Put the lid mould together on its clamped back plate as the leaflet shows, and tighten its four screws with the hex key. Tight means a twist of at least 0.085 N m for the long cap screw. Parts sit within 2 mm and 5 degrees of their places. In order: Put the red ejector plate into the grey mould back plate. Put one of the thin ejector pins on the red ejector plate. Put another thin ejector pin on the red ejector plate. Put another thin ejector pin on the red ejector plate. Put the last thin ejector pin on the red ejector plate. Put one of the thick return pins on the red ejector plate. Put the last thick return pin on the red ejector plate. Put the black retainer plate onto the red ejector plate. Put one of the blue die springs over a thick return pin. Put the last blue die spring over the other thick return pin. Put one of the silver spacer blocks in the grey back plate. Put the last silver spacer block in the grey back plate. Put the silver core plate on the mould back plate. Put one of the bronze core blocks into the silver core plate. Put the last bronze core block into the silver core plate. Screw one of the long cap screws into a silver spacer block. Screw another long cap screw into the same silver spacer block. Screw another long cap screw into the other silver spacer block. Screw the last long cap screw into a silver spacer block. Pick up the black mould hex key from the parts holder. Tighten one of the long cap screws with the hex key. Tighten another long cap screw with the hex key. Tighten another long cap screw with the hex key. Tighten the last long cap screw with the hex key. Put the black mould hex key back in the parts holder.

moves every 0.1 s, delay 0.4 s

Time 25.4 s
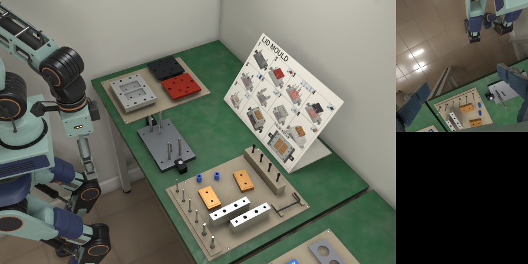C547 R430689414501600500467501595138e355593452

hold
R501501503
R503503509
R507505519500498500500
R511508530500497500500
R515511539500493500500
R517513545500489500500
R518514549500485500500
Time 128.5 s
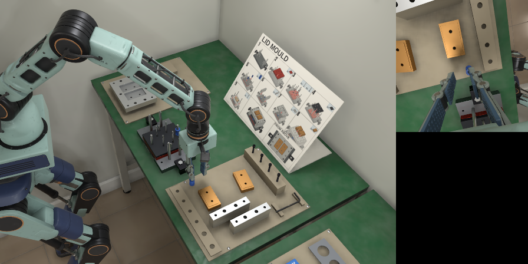C547 R501742443501600500413501451032e429621446

R500469500
R499467500
R497473500
R493487498
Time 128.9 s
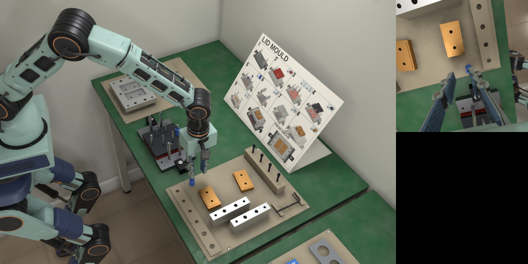C547 R501739443501600500413501451032e428621446

R489501497
R491518497
R495529498
R498532499500500501500
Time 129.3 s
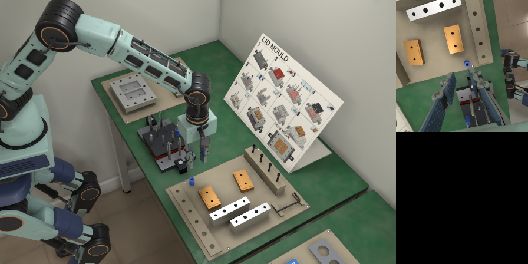C547 R500726443501600500413501451032e422615447

R499528500
R500520501e509508503
R500512500
R500505500
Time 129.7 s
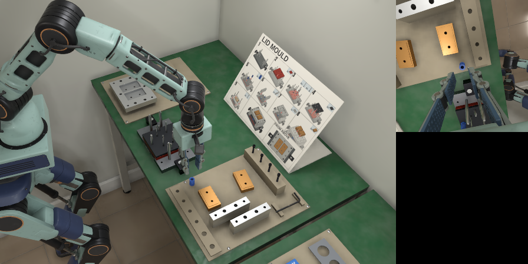C547 R497735442501600500413501451032e423616446

hold
hold
R500504500
R500508500
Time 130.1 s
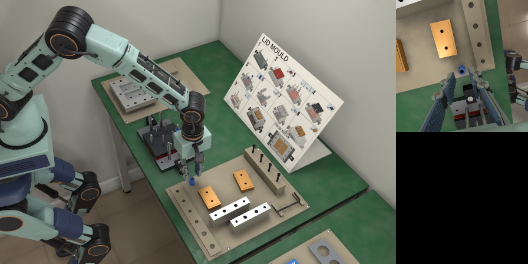C547 R497742442500600500413500451032e427619446

R500513500
R500515500
R500513500500500499500
R499508500
R500503499
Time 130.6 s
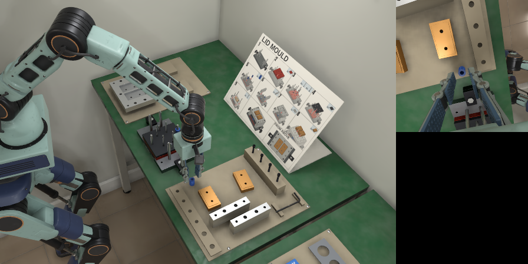C547 R497744442500600500413500451032e428620446

R500501499
R500500500
hold
hold
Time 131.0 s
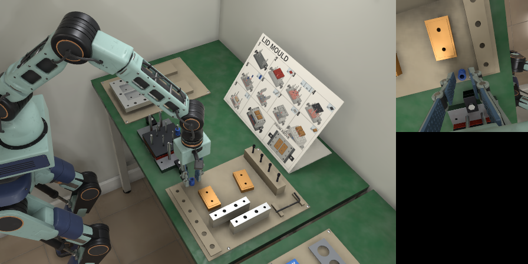C547 R497749442501600500413501451032e430622446

hold
R500500500500500500475
hold
hold
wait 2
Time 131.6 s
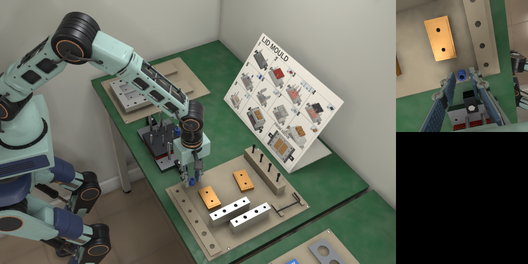C547 R497750442501600500413501451032e430623445

hold
R500497500
R500493500
R500485500
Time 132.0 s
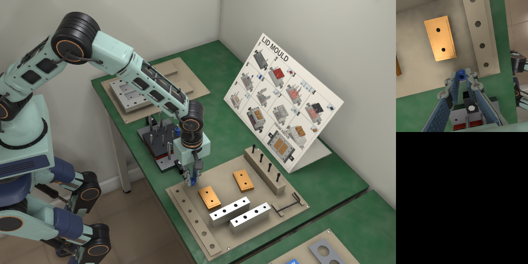C547 R497750442501600500413501451016e430623445

R501475500
R501466501
R500460501
R499461501
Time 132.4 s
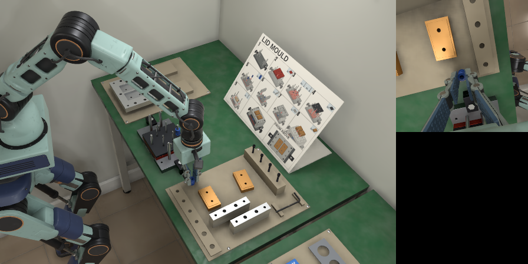C547 R497748442501600500413501451016e429622446

R499467501
R494476507
R484485517
R475491527
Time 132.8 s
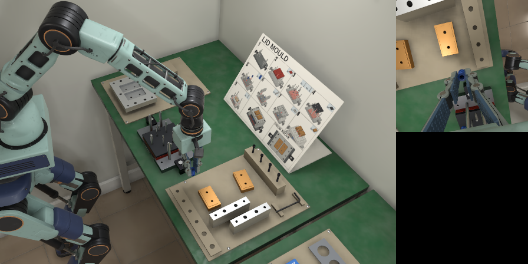C547 R497734442502600500413501451016e423616447

R468495534
R464499537
R463500538
R464500538
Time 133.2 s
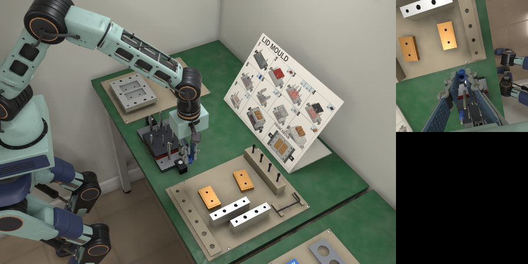C547 R493723446501600500413501451016e416610449

R465500537
R468502533
R474505526
R482509518
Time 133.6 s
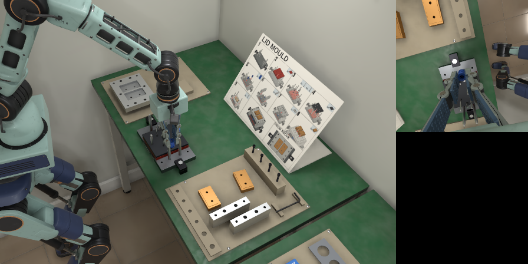C547 R478722461502600500413502451016e405602456

R490514511
R496515505500499501500
R499512501
R500507499
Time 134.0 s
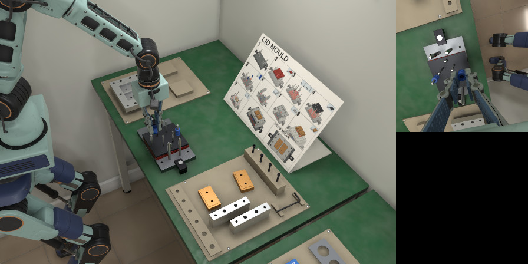C547 R464723475502600500413502451016e397598461

hold
R500500500
hold
hold
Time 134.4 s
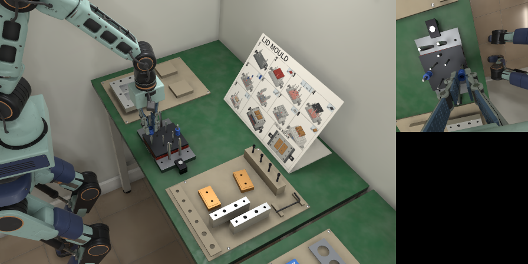C547 R462729478500600500413500450016e399599462

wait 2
R500500499
R500502499
R500504500
R500505500
R500505500
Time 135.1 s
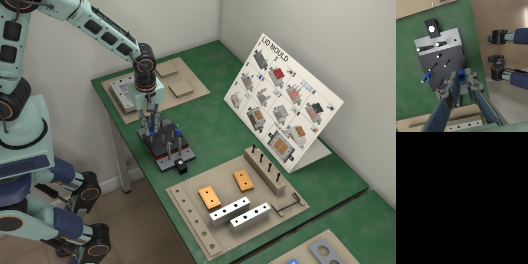C547 R462730478501600500413501450016e400600462

R500505500
R500505500
R500505500
R500505500
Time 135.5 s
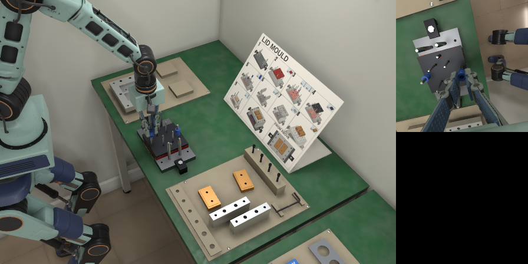C547 R462731478501600500413500450016e401600462

R500505500
R500505500
R500505500
R500505500
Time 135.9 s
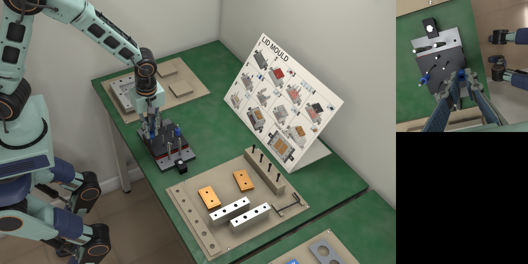C547 R462734478500600500413500450016e402601462

R500505500
R500505500
R500505500
R500505500
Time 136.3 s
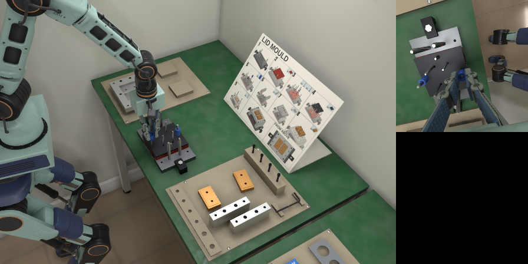C547 R462736478501600500413500450016e404601462

R500505500
R500505500
R500505500
R500505500
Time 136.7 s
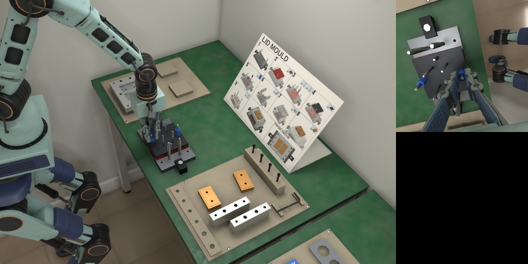C547 R462738478501600500413501450016e406602462

R500505500
R500505500
R500504500
R500504500
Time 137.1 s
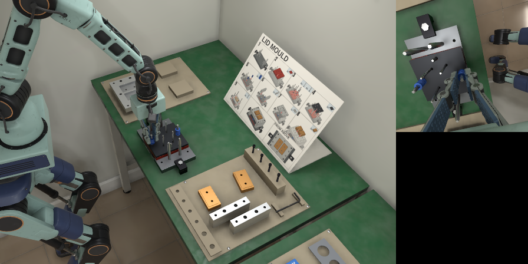C547 R462740478500600500413500450016e407603462

R500504500
R500500500
hold
hold
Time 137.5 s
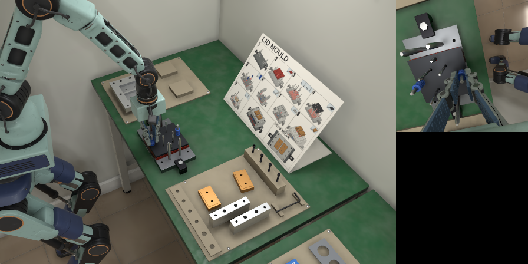C547 R462742478501600500413501450016e409604462

hold
hold
hold
R500500500500500500516
hold
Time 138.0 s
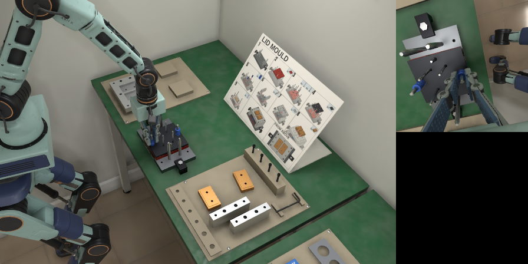C547 R462742478501600500413501450016e409604462

hold
hold
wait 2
R500498500
R500494500
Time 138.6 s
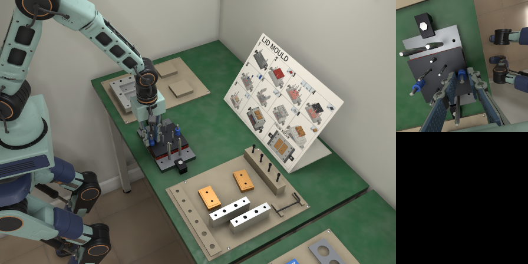C547 R462742478501600500413501450032e409604462

R500486500
R500477500
R501472500
R500474500
R500480500
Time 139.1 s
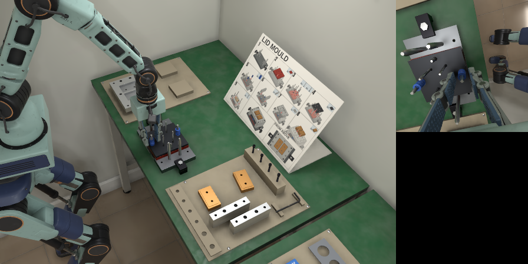C547 R462741478501600500413501450032e408603462

R500487500
R501493500
hold
hold
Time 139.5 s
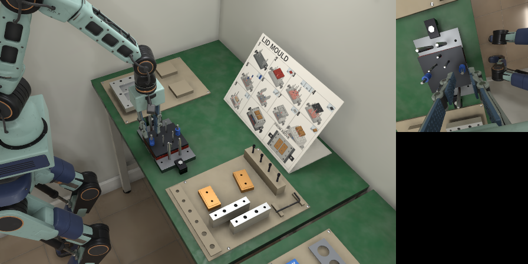C547 R462730478501600500413501450032e400600461

R499500500
hold
hold
B501497500
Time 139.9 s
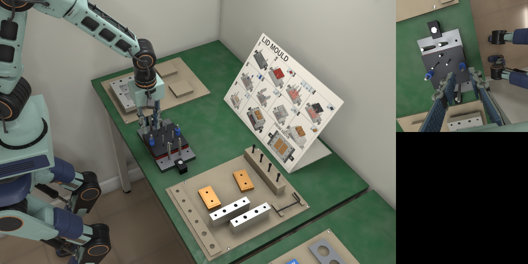C547 R462726478501600500413501450032e398599461

B502494500
B503491500
B505487500
B506484500
B507481501
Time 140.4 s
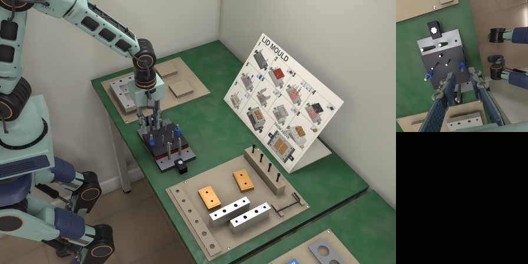C547 R462726478501600500413501450032e398599461

B508479501
B509476500
B509473500
B510470500
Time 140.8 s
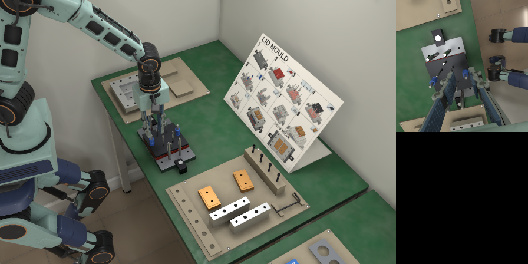C547 R466726473501600500413500450032e401598457

B511469501
B512467501
B513466501
B513464500
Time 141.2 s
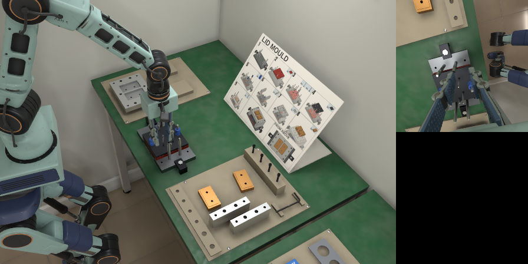C547 R473726464501600500413500450032e408599448

B513463500
B514461501
B514461501
B514462500
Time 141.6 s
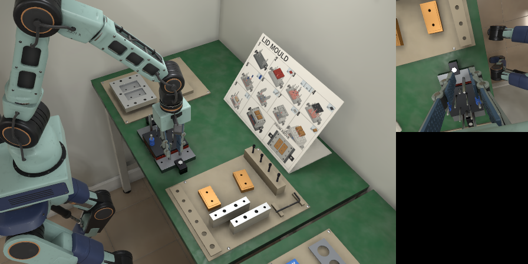C547 R483726452501600500414501450032e418599436

B514461500
B514461501
B513462501
B513463501
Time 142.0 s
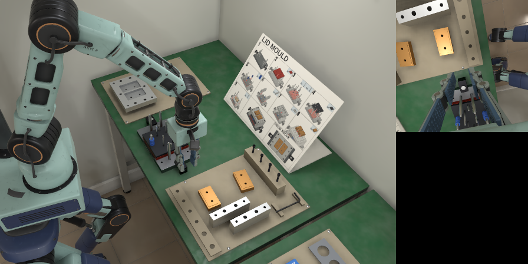C547 R494726438501600500414500450032e429599423

B513464501
B513465500
B512466500
B511468500
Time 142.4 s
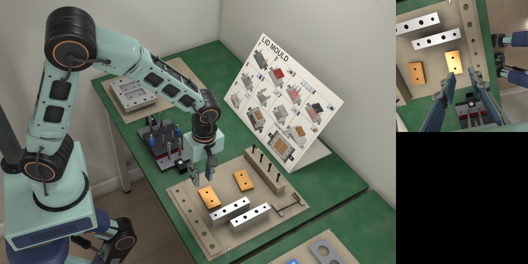C547 R506726424501600500414500449032e440599409

B511471501
B510474501
B509476500
R500500500 B507478500
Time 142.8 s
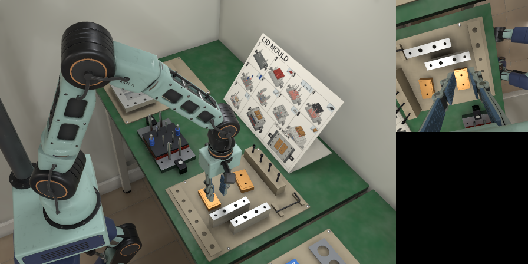C547 R516726412501600500414500449032e450599396

B506481500
B506484501
B505487500
B503491500
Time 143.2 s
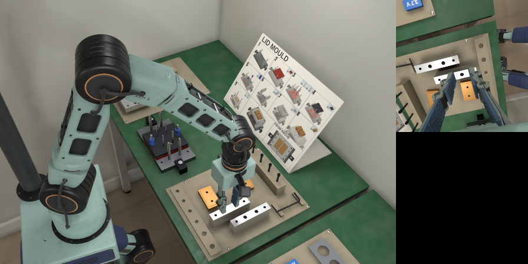C547 R523726403501600500414500449032e458599386

B502494500
hold
hold
hold
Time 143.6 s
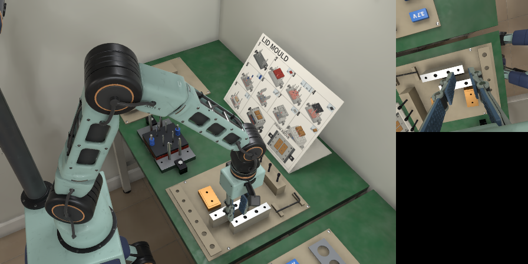C547 R528726397501600500414500449032e463599380

R503497503500501500500
R508495506500506500500
R513495511500522500500
R517497514500539500500
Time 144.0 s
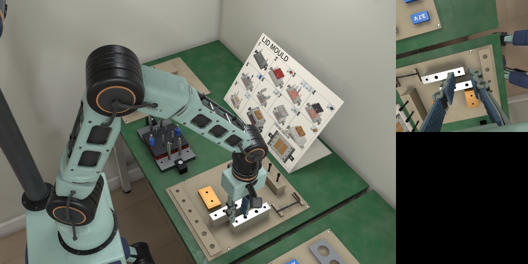C547 R528726397501600500414500449032e464599379

R519499515500547500500
R519501515500550500500
R517503514500550500500
R517506514500551500500
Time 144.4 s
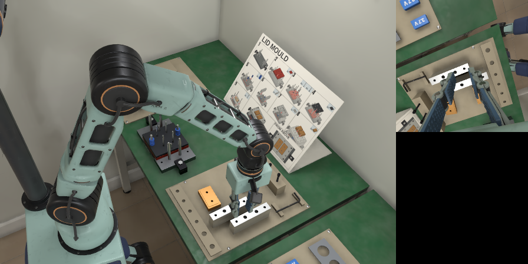C547 R532724400500600500405500470032e466599380

R515512512500550500500
R511518509500547499500
R506522505499532499500
R502523502500516499500
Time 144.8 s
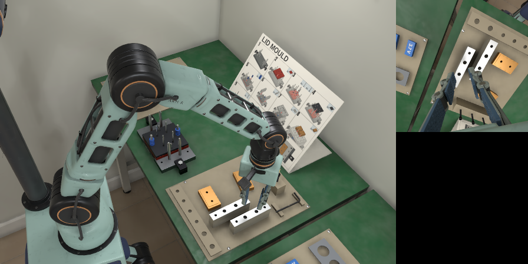C547 R540725406500600500410500543032e472602386

R501519500
R500512499500501500500
R500505500
hold
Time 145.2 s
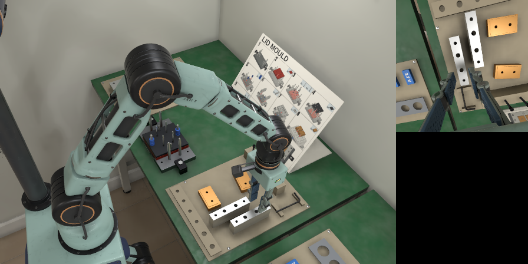C547 R545733410500600500448500586032e478607393

hold
hold
R500505500
R500510499
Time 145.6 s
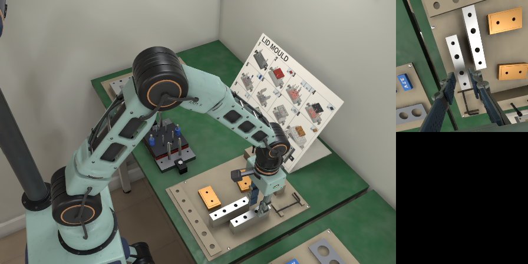C547 R545738410500600500451500587032e481609394

R500515499500500499500
R499518500
R499516500
R500510500
hold
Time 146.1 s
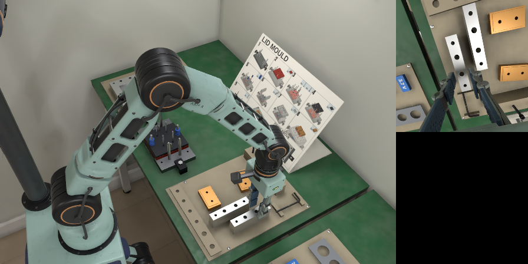C547 R545740410501600500450500587032e483610394

R500501500
hold
hold
R500500500501500500478
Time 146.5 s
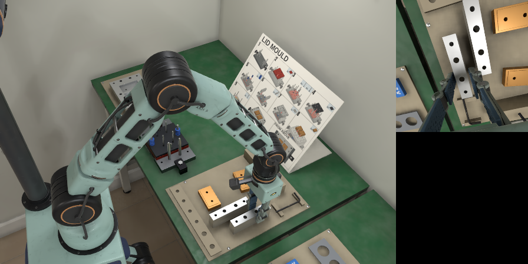C547 R545746410501600500450501587032e486612395

hold
hold
hold
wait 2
R501497500
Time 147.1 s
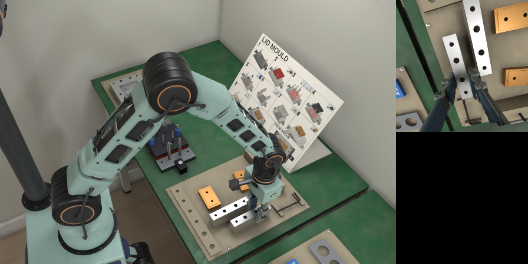C547 R545746410501600501451500587024e486612394

R501492500
R500482500
R500472500
R500462500
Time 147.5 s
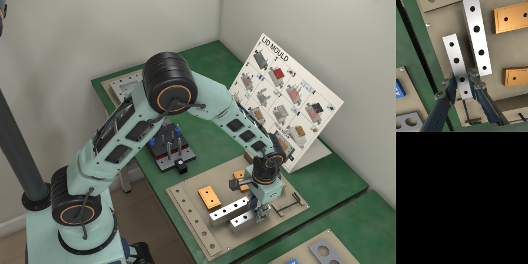C547 R545746410501600501450500587024e486612394

R500457500
R500458501
R498467502
R493476509
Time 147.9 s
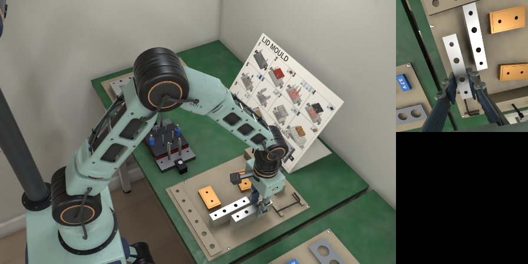C547 R545737410502600501450500587023e482609393

R484485520
R475491530
R469495538
R466498540
